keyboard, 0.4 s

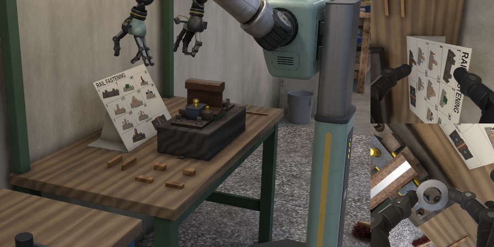R 21 395 2263, -17 98 -12, -54 1 84, 34, tips 0 -27 145, 23 77 145, 0 25 146, -23 77 145. L -219 370 2027, -32 95 0, -86 -29 41, 54, tips 0 37 145, 23 -102 129, 0 -35 146, -23 -100 131. Base. Camera 752, 0 30 95, 100 0 0

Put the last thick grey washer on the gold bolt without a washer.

R> d6 f32 s62 q10 x15 L> x1
